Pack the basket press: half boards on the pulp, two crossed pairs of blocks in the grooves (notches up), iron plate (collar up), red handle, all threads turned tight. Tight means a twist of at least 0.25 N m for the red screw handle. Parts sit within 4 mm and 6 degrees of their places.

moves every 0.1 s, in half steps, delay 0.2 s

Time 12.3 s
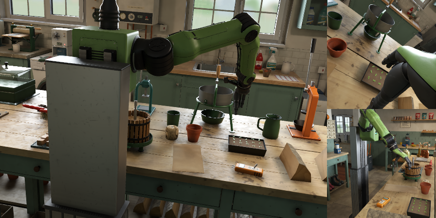C519 R598623625500600500522500597096t515488623i521606624m504606625r487607622e575523554

hold
R513500489498498502500
R534500471498494504500
R562500445497490508500
R584500420497486510500
R591500399497482512500
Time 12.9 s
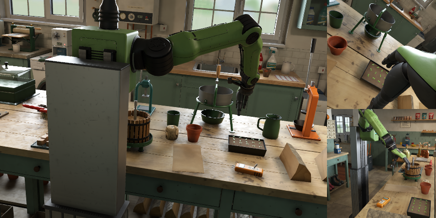C519 R602623621498600499520501598096t515488623i521606624m504606625r487607622e577525551

R586500387499480510500
R576500380501482510500
R563500375503484510500
R551500370503484512500
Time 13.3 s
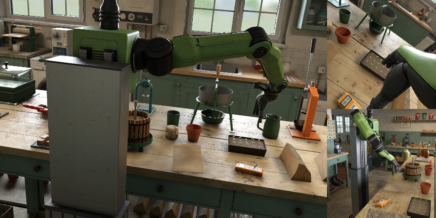C519 R621623600490599497507503600096t515488623i521606624m504606625r487607622e583533537

R538500365503484512500
R528502362503486512500
R518504360505488512500
R510504359505488510500
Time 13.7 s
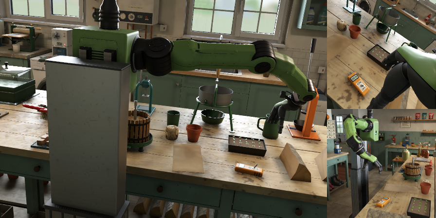C519 R631623573483598499495500600096t515488623i521606624m504606625r487607622e585543524

R502504361504488506500
R498504368504490502500
R495504378504490500500
R495502404504492498500
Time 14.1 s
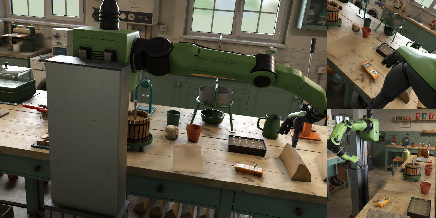C519 R633624544478597502487495599096t515488623i521606624m504606625r487607622e584552512

R495500432502494496500
R497500464
R499500486500498498500
hold
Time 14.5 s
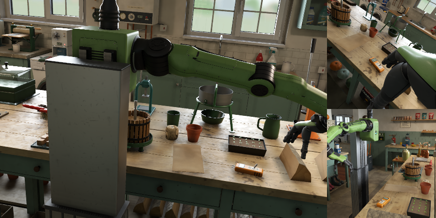C519 R632625525480598504482493598096t515488623i521606624m504606625r487607622e583558504

hold
hold
hold
Ri501500500r500489501
Ri502500500m501500500r500458494
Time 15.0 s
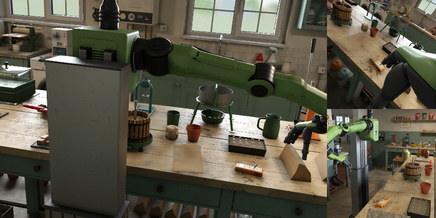C519 R632625524480598504481493598096t515488623i521606624m504606625r487607622e582558504

Ri502500500m502500500r502437467
Rm502500500r503449447
Rr502477457
Rr501496479
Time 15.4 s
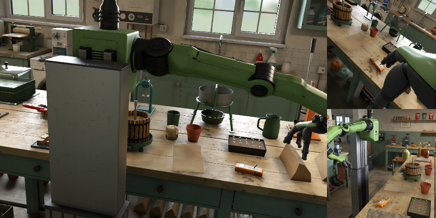C519 R632625524480598503482493598096t515488623i523605624m505606625r488551603e582558504

Rr500499493
Rr500500495
B495500500
Rr500501498 B482500500
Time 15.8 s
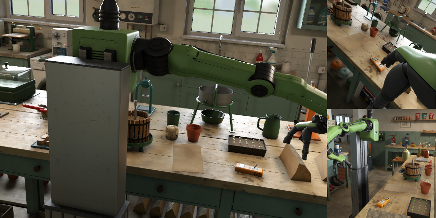C519 R632625524480598503482493598096t515488623i523606624m506606625r490539569e582558504

B466500500
B454500500
B450500500
R495498492 B453500500
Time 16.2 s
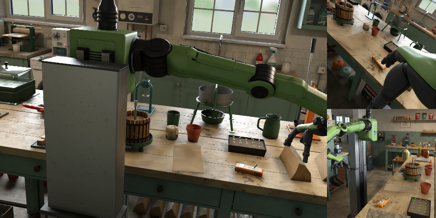C519 R631625517480598503481493598096t515488623i523606624m506606625r490540566e581558497

B465500500
B483500500
B496500502
B501500508
